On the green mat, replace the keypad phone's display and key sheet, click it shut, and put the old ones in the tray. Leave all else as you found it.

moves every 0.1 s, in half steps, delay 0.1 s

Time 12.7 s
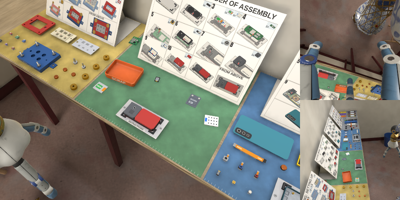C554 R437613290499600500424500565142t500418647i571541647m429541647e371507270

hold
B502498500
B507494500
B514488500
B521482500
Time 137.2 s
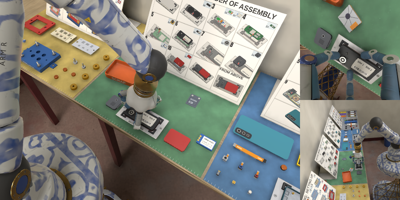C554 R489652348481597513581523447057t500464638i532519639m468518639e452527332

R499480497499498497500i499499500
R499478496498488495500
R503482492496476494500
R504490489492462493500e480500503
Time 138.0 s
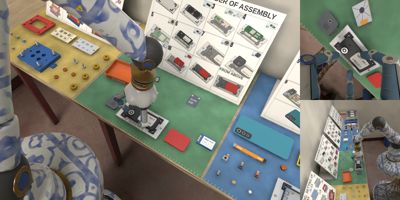C554 R490648345487599499597512478057t500463638i532518639m468518639e446525330

R504498482484444497500
R506498483482444498500
R506498483482446498500
R503498486485454501500
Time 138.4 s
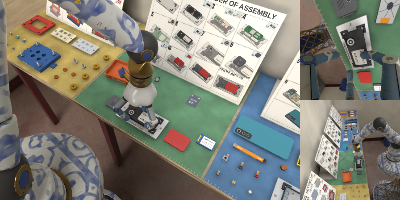C554 R492647340493599484598509518057t500463638i532518639m468518639e444526331

R502502488489466502500
R503508492493482502500
R501512496
R500514500
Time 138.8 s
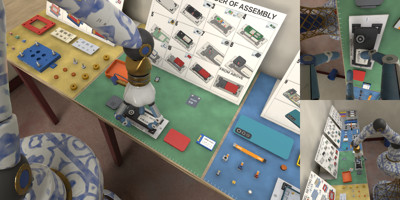C554 R492647337498597475590513542057t500463638i532518639m468518639e443527333

R500516500500500500500e499512515
R499520502
R499520502
R501524498i502501501
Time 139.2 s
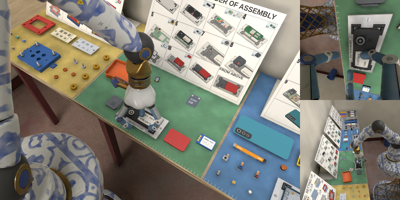C554 R492650338498597475590513542056t500463638i530517637m468518639e443529335

R499524496i504502503
R498522493i506504506
Ri508505507
Ri509506508
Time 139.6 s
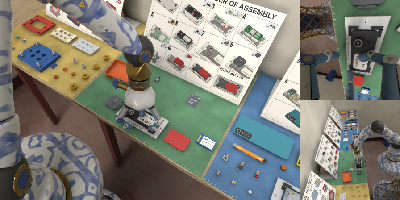C554 R493652339498597477590512543054t500463638i527515633m468518639e444530336

Ri510506509
R498514493i511507510
R498506493i512508511
R498496493i513508511
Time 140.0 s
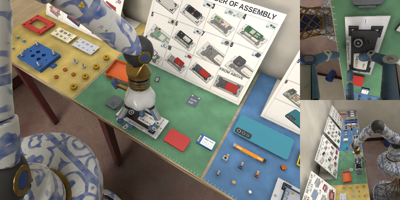C554 R493652339498597478590511543054t500463638i527516634m468518639e444529335

R498480495i514508509
R494470498i514508507
R476474507i511506503
R462484512i497498497
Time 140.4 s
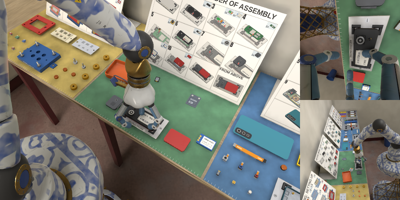C554 R492648338498597476590513542063t500463639i539523644m468518639e442527333

R460494511i491495495
R470502508i491495495
R483508505i495497497
R495514502i498498498
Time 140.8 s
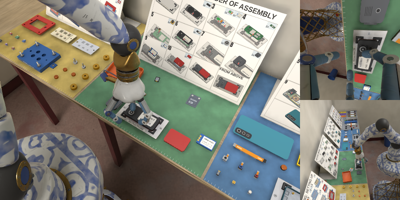C554 R484646340498597474590513542059t500463639i533520640m468518639e436526332

R499516502i499499499
R500518500
R500518500
R500516500
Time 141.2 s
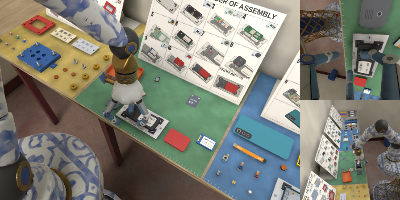C554 R484649341498597475590513542057t500463638i531518637m468518639e437527334

R501514498
Ri502502503
Ri503503504
Ri504503505
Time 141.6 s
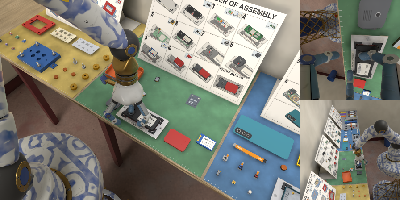C554 R484650341498597476590512542056t500463638i530516635m468518639e438527334

R500506494i504504505
R500498494i505504506
R502488494t500502498i499500499m502499497
R513478494498506499500t500506494i497499496m504498494
R528472493501514496500
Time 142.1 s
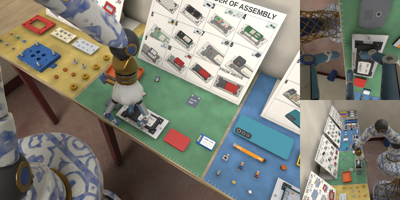C554 R484648340498597475590513542055t500464638i531518638m469518637e438526332

R549480487506526496500i497498496m504498496e520498497
R567494483510536495500m502499499e539506505
R581502480512544496500
R589504476512546496500
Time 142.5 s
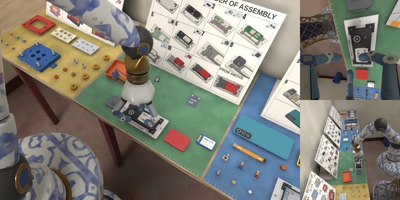C554 R493645338497598480596509526046t500469633i527515633m473516632e442526332

R591502477512548496500t500499502i496498499m503498499
R589502476513548498500t500499501i499500500m500499500
R589504476513548498500t500501500i498499499m502499499
R591504477513548500500t500503498i497498499m503498499
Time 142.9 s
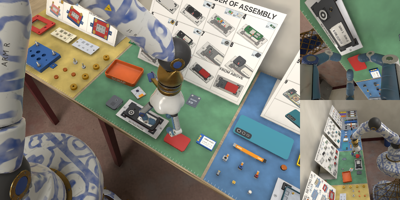C554 R512646334493599490599506492044t500468634i525514632m475515632e457529332

R588504478512548502500t500501499i501501500m499501500
R586504477512546502500i502501501e567534496
R575508480510540501500
R558512484508532503500
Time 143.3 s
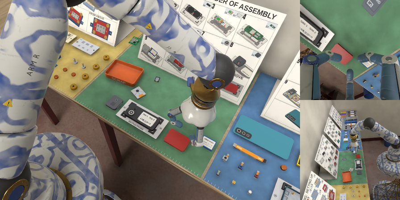C554 R531647329490599502591510459042t500470632i525514632m475514632e472536331

R535518491504520501500
R517520495502510501500
R503512499
R500504500
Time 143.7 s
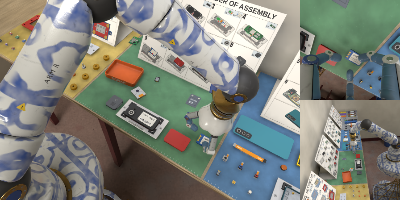C554 R539650327489599506582513445045t500470633i526515632m474515632e481541331

hold
hold
R500506500
R498514499
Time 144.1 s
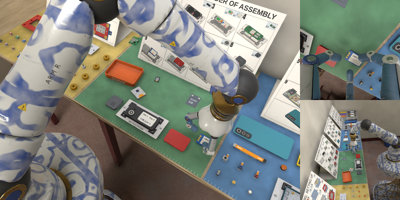C554 R539651327489599507582513444045t500470633i526515632m474515632e481541331

R498520499
R500522500
R500520500
R500516500t500501500i498499500m502499500
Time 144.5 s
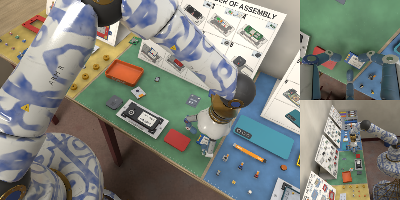C554 R539655327489599507582513444045t500470633i526515632m474515632e482543331

Rt500506500i496498500m504498500
R500504500t500509500
Rt500505500i496498500m504498500
Rt500503500i499500500m500500501
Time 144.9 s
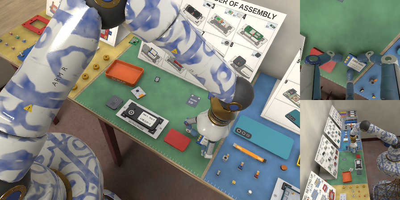C554 R539657327489599507582513444038t500474633i524514633m476514632e483544331

Rt500498500i498499499m501500500
Rt500500499i496498498m504498498
Rt500501498i495497497m505497497
Ri494497497
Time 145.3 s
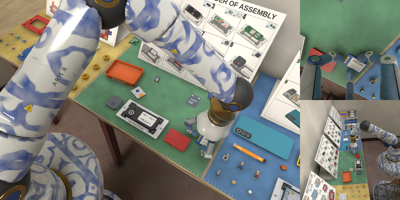C554 R539657327489599507582513444036t500476632i524513633m476513633e483544332

hold
Rt500501500
Rm506499498
hold
hold
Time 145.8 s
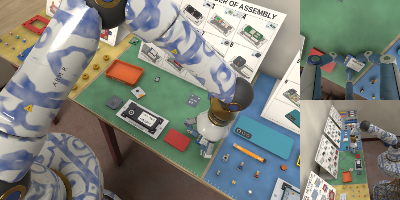C554 R539657327489599507582513444034t500478631i523511632m476512632e483544332

R500492500
R500484500
R493472502
R485464505
R468468512
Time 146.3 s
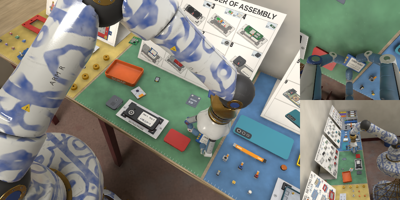C554 R539654327489599507582513444034t500478631i523511632m476511632e481542331

R451478519
R433486527
R421488532e438470508
R416488534e432470506
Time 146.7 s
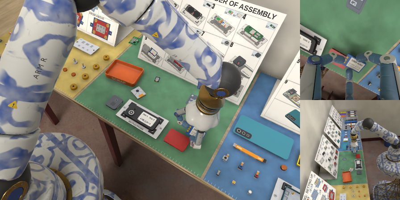C554 R527649332490599507582512444034t500478631i523511632m476511632e469534331

R413488535e434468500
R413488535e436468496
R416488534e437472493
R422492530e444478491
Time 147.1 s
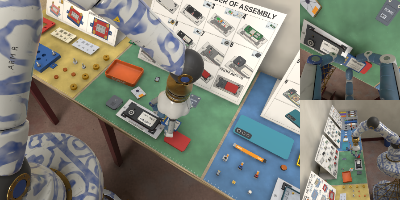C554 R511646339490599507582512444034t500478631i523511632m476511632e458529331

R431496527e452484492
R448508520
R466520513
R482522509
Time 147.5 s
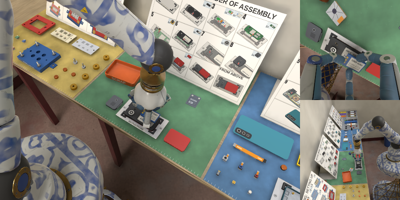C554 R497646344490599507582512444034t500478631i523511632m476511632e448525330

R495518502
hold
R500502500
hold
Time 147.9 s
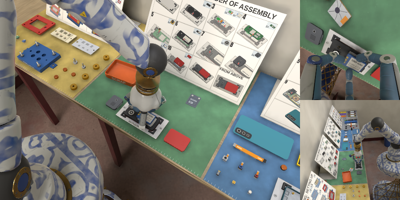C554 R494650345489599506582513444034t500478631i523511632m476511632e448527332

R500500500
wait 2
R503504499500502500500
R503508499
R503510499500502500500
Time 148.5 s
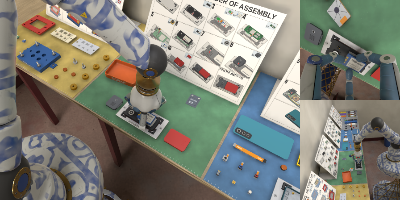C554 R495651345489599507582513444034t500478631i523511632m476511632e449527332

R503510499
R502508501
R502508501
R500504500
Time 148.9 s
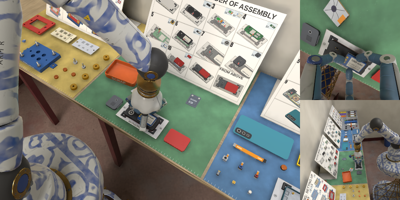C554 R495653345489599507581513443034t500478631i523511632m476511632e450528333

hold
Rt500498501i496501499m504501499
Rt500494501i500503500m501503500
Rt500492502i502504501m498504501
Ri503505501
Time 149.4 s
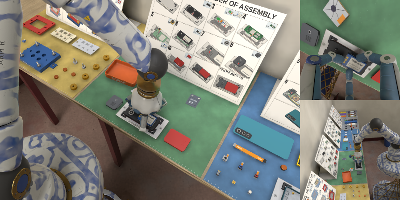C554 R495653345489599507581513443036t500475632i524512632m476512632e450528333

Rm497503500
Rt500499500m499501500
Ri501500500
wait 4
R500492500
R501484498t500504500i497499500m502499500
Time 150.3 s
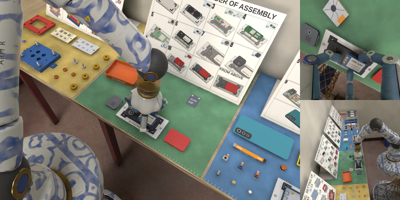C554 R495653345489599507581513443044t500470633i527515633m474515633e450528333

R503484497497500497500t500510500i492496500m507496500
R505490498496500492500t500513500i489494500m510494500
R505496498495498490500i490494500m510494500
R506498496495498490500t500500499i498499499m502499499
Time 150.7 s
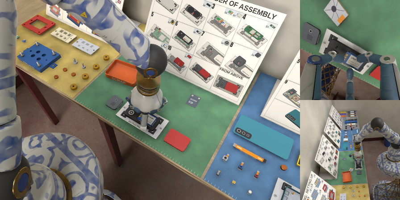C554 R496650345492600505582510443031t500478633i521512633m479512633e448527332

R506500494493498491500t500497500i498499500m501499500
R506502496493498491500t500501500i498499500m502499500
R503508497
R501512498499500497500t500500499i499499500m501500500
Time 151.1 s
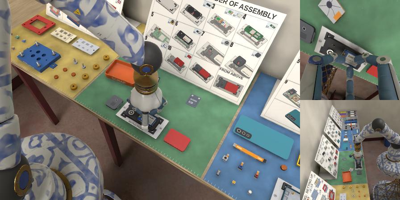C554 R497650344498600501583502444023t500480633i516510633m483510633e444527333

R501514498t500502499i496497498m504498498
R500514500t500501500i499499500m501499500
R500514500t500502499i497498498m503498498
R500516500t500503499i497498498m503498498
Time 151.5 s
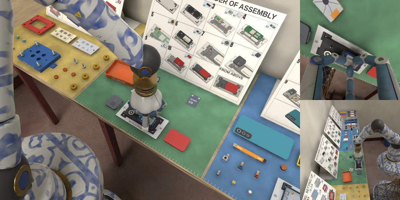C554 R497653343500600500583500444016t500483632i513507632m486508631e445529334

hold
hold
Rm501499501
hold
R500508500
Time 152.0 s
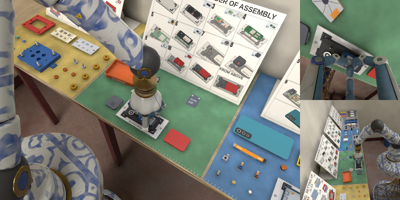C554 R497654343500600501583501444010t500485629i510506629m489506629e446529335

R500500500
R500490500t500500502i500500501
R492476506t500495504i505503504m495503504
R478466514502500501500t500487505i514509507m486508506
R459472526502500505500t500480507i520512508m480512508e467484486
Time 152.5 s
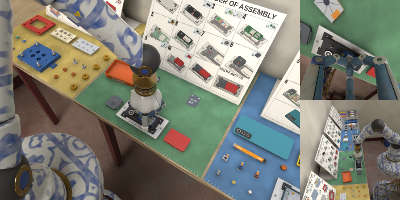C554 R497651344499600500583501444011t500485631i511506630m489506631e444528333

R444484538506500508500t500483505i518510506m483510506e467490491
R430492548507500511500m489506503
R423492551507500511500
R420492553507500511500
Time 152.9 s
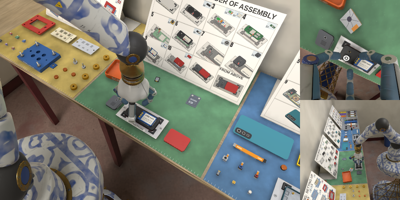C554 R485647351495600504583507444053t500465638i530517638m470517638e437525331

R423494551507500511500
R436500543507500511500
R453506532506500508500t500499500
R473514518
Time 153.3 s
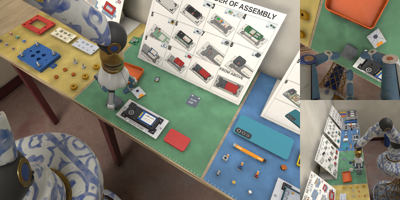C554 R469646362488599508582515445057t500464638i532518639m468518638e431523329

R487516506501500503500
R497510501501500503500
R500504500
hold
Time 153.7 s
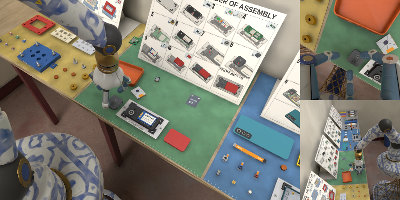C554 R466649365485598509582517445057t500463638i532518639m468518638e431525330

hold
R501506498500502500500
R501516498
R503522499500502500500
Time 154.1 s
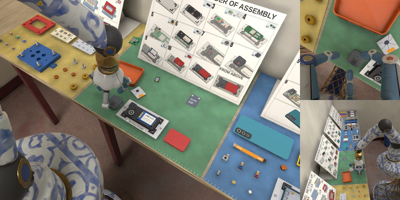C554 R466650364485598510581518444057t500463638i532518639m468518638e432525330

R503524499500502500500e500516517
R501522498500502500500e498514516
R498516499t500502498i498499497m502499497
R500510500t500505494i496498494m504498494
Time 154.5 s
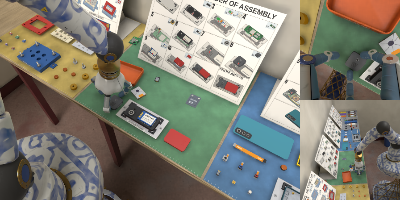C554 R466655364485598510580518443057t500463638i532518639m468518638e432528334

R500506500m504498495
Ri499500499m501500499
Ri500501501m500501501
Rt500501500
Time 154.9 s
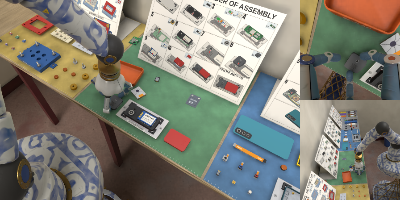C554 R466656364485598510580518443051t500468632i531517634m470517634e433529335

Rt500502500
Rt500503500
hold
hold
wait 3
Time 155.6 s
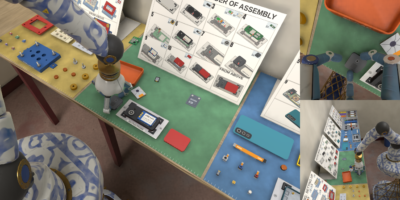C554 R466656364485598510580518443050t500471632i531517635m469518635e433529335

Rt500497502i499500500m501499500
Rt500498501i496498499m504497499
Rt500498500i497499497m503498497
Rt500502499i499500500m501500500
Rm501501500
hold
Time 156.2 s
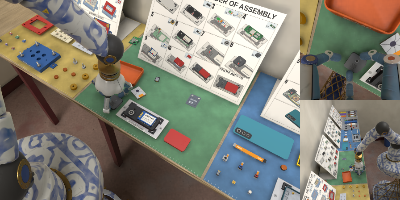C554 R466656364485598510580518443050t500470633i530517635m470516635e433529335

Ri499500500
hold
Rt500496501i498499499m502499499
Rt500498501i496498499m504498499
hold
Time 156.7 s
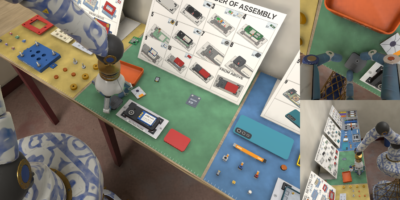C554 R466656364485598510580518443050t500471633i530517635m470517635e433529335

Ri496498499
hold
hold
hold
